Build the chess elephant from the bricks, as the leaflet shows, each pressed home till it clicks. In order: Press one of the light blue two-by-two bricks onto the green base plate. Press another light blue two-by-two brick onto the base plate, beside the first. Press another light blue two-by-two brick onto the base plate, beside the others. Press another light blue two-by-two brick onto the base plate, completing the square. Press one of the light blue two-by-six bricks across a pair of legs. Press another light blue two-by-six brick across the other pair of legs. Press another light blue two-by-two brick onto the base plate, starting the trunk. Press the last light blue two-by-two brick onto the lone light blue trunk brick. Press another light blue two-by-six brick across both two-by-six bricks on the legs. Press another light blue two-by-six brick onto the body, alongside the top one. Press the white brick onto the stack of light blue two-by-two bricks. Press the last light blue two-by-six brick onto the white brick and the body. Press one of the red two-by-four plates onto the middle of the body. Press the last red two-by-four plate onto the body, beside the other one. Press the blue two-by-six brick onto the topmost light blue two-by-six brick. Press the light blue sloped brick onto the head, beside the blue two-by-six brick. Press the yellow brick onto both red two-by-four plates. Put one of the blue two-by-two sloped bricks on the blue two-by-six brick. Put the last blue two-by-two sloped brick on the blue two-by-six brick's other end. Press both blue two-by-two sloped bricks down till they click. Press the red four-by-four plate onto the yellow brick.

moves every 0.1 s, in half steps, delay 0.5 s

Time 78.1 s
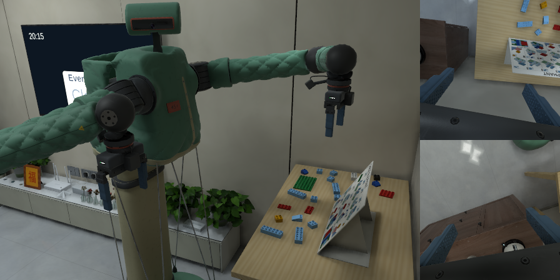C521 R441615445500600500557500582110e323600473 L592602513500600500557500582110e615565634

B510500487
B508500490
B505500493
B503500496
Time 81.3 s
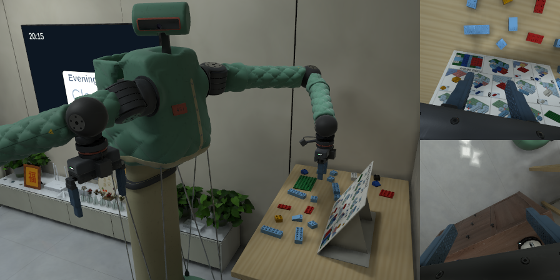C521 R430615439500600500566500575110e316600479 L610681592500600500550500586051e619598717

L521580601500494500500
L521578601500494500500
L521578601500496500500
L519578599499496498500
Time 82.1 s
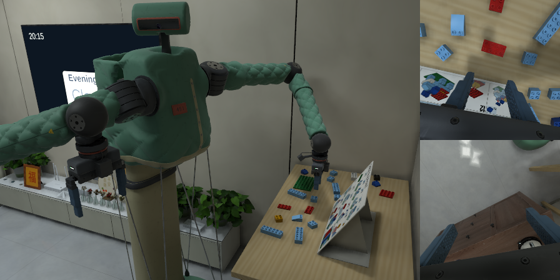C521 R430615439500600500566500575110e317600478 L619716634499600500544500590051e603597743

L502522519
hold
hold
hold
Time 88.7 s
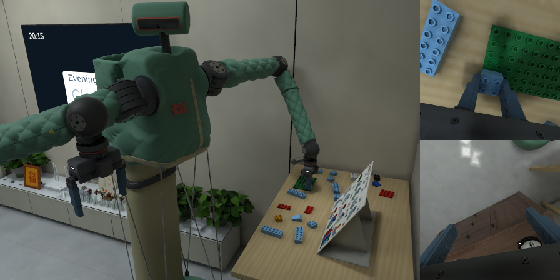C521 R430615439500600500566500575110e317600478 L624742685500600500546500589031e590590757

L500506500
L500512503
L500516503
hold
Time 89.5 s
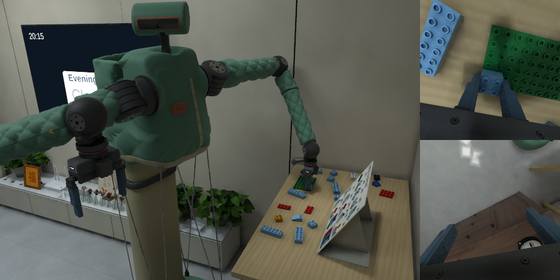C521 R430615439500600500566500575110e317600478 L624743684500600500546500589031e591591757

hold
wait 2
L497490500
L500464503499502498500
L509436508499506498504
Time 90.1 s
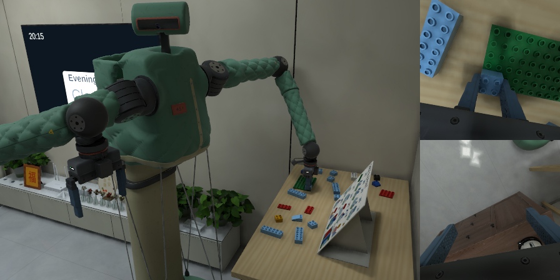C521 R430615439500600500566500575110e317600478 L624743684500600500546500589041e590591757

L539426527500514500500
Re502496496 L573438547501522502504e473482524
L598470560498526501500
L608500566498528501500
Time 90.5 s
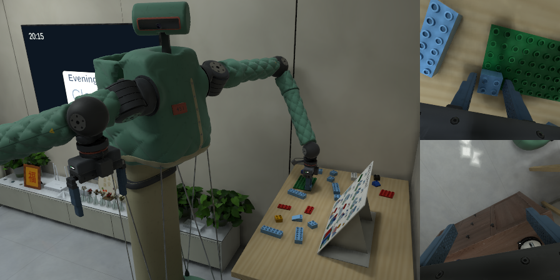C521 R430615440500600500566500575110e317600478 L624742684500600500546500589043e589590758

L603520566500526500500
L594524558502522499500
L573526547502516499500
L549524533500510497500
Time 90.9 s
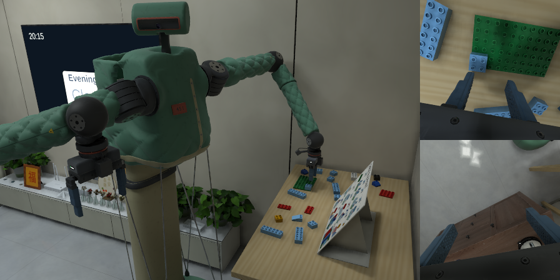C521 R430615439500600500566500575110e317600478 L635729691500600500557500582051e583585763

L522514518
L505502506
L498496501500500500500
hold
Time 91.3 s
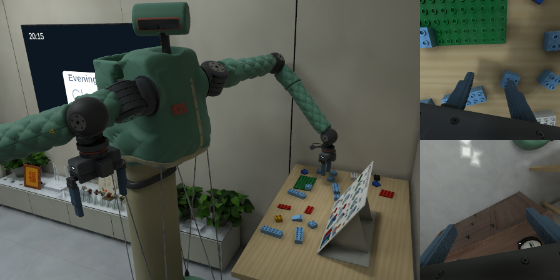C521 R430615439500600500566500575110e317600478 L657733704499600500570501571051e589589759

hold
L501518502502498499500
L504538502502496499500
L503540500
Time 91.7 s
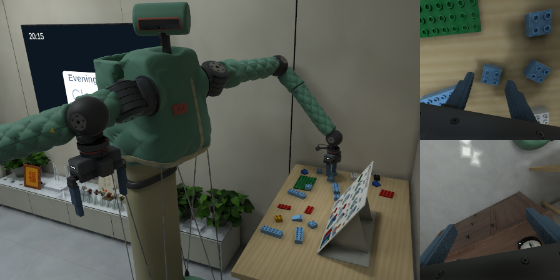C521 R430615440500600500566500575110e317600478 L661736708500600500572500569051e590590757

L502526499
L497514500
L497506500500500500460
L497498500500500500460
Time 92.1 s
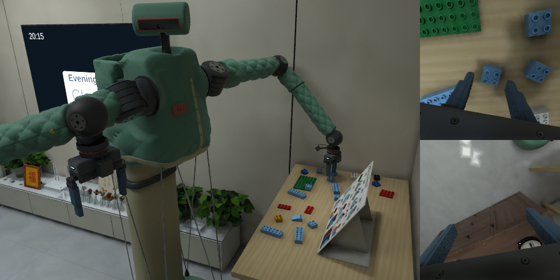C521 R430615440500600500566500575110e317600478 L662739708500600500572500570051e592592755

L497496500500500500460
L498496501500500500464
hold
hold
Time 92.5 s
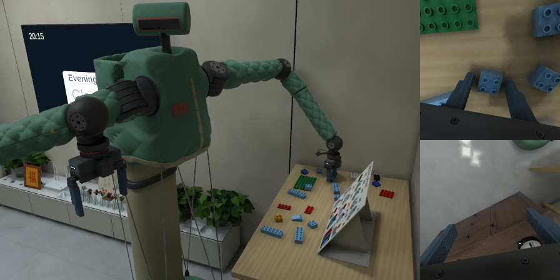C521 R430615440500600500566500575110e317600478 L662745708500600500571500570051e594594753

L496492498
L486468496499496498500
L471446492499490498500
L435442482500478500500
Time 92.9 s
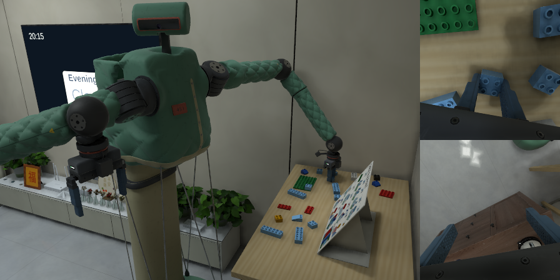C521 R430615440500600500566500575110e317600478 L662745708500600500571500570031e594594753

L401452471500470500500
L388470468500468500500
Re503494495 L391486469498470501500e473486524
L419510475498478501500
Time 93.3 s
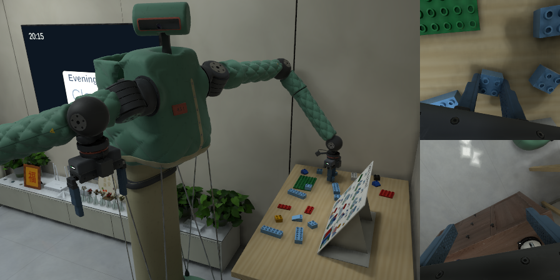C521 R430615440500600500566500575110e317600478 L661741707500600500569500572031e591591757

L449528484498488501500
L474532493
L492524499
L498514501
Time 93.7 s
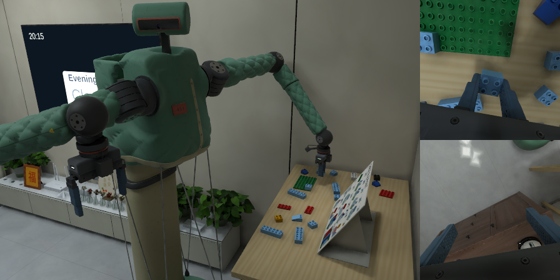C521 R430615440500600500566500575110e316600478 L641733701501600500553499585031e583584764

L498508501
L498504501
L498502501
hold
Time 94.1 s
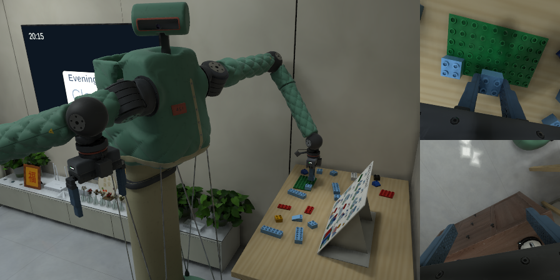C521 R430615439500600500566500575110e317599478 L632739698500600500546500589031e585586762

hold
hold
L497502500
L496504501
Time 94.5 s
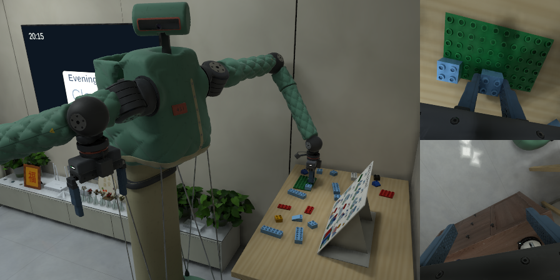C521 R430615440500600500566500575110e317600478 L632741699500600499546501589031e585587762

L496506501
L498506501
hold
L500498503
L497498502
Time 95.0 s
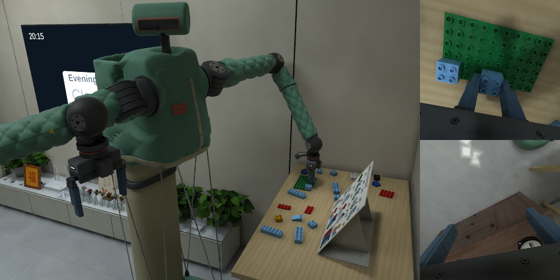C521 R430615440500600500566500575110e317600478 L632742698500600499546500589031e586587761

L494498499
L495498497
L500500497
L502502499
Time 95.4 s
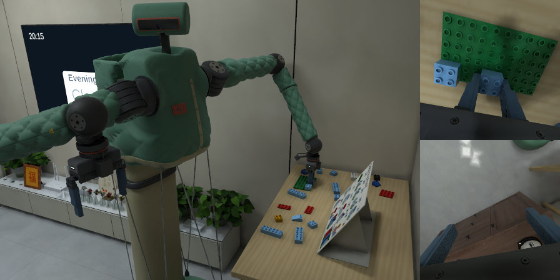C521 R430615440500600500566500575110e317600478 L632743699500600500546500589031e586588761

L500506503
L500512503
L498516504
hold
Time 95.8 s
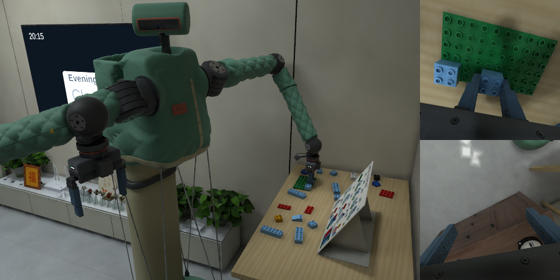C521 R430615440500600500566500575110e317600478 L631743698500600500546500589031e586588761

hold
hold
L498504504
L498498504500500500512
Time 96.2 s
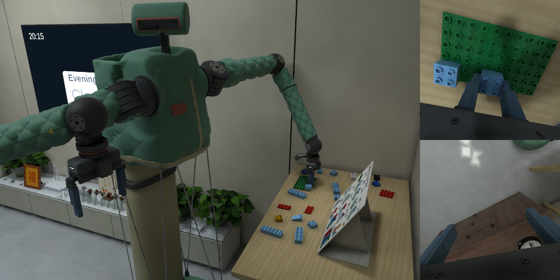C521 R430615439500600500566500575110e317599478 L632744698500600499546500589031e587588760

hold
hold
hold
L497490500
L500464503
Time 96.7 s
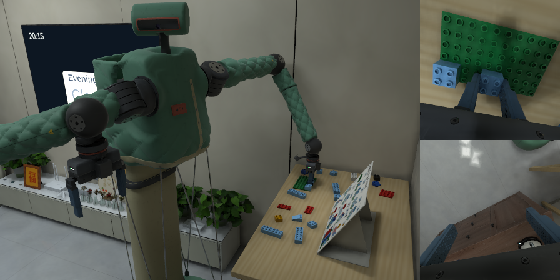C521 R430615439500600500566500575110e317600478 L632744698500600500546500589039e587588760

L506436511500498500504
L524426540500496500500
L542438569500494500505e459472532
L556466594500494500500e470486523
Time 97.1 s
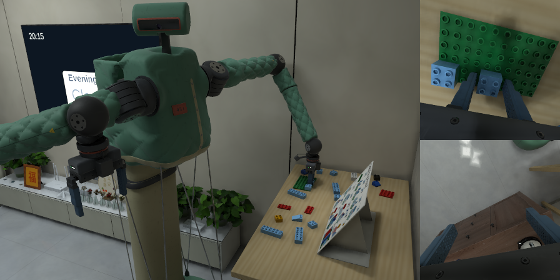C521 R430615440500600500566500575110e317600478 L632743699500600500546500589043e587588760

Re502498496 L563498603500494500500
L564518600500494500500
L558524589500494500500
L544524569
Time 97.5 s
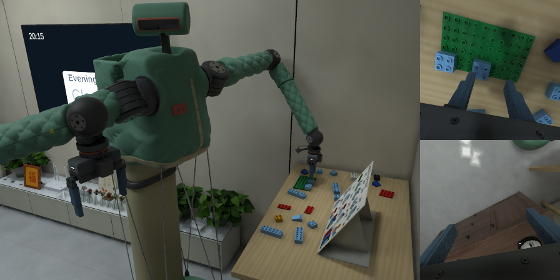C521 R430615439500600500566500575110e317600478 L636730706500600500544500590051e579581767

L527524550
L511514527
hold
L498496501502500499500
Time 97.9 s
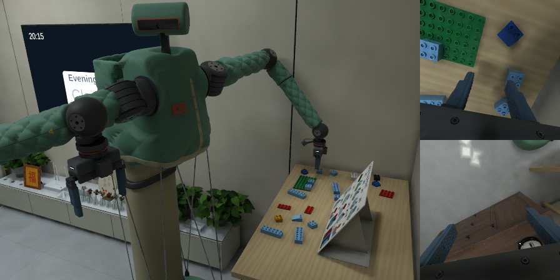C521 R430615440500600500566500575110e317600478 L650733727500600499540501592051e578582767

hold
L499500498
L500518500
L500534500
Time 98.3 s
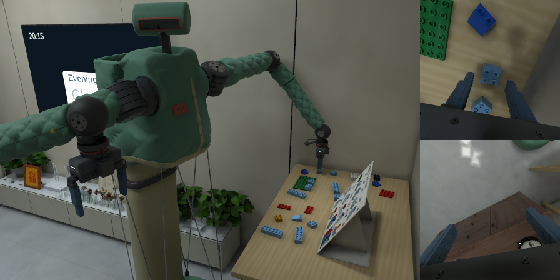C521 R430615440500600500566500575110e317600478 L654737734500600499540501592051e580584766

L500536500
L498528501
L497514502
L497504500500500500460
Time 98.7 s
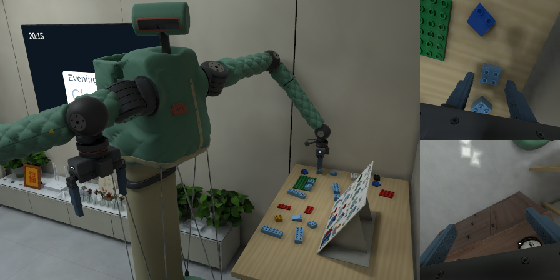C521 R430615440500600500566500575110e317600478 L654738734500600500540500592051e582585765

L497498500500500500460
L499496498500500500460
L499496498502500499460
hold
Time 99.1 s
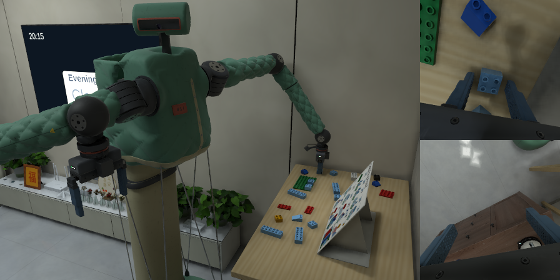C521 R430615440500600500566500575110e317600478 L654745734500600500540500592051e585588762

hold
L496492501
L489466496
L478440485
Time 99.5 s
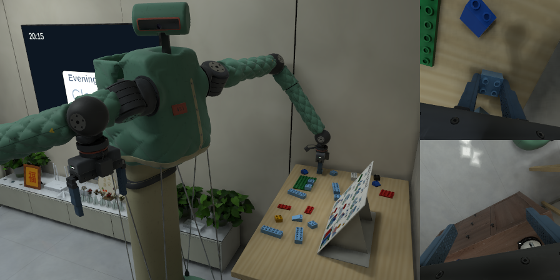C521 R430615440500600500566500575110e317600478 L654745734500600500540500592031e586588761

L448434462500502500500
L416444436498506501500
L398466422498508501500
L393484419498506501500e480490513
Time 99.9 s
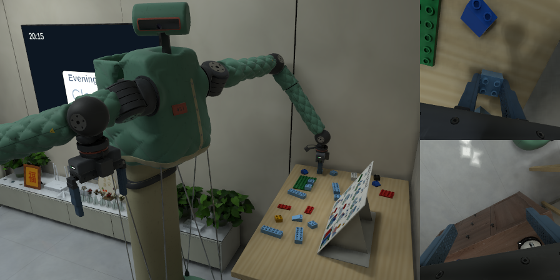C521 R430615440500600500566500575110e317600478 L653743733500600501540500592031e584586763

L399500424500504500500
L409510429500504500500
L430524446498504501500
L454532467
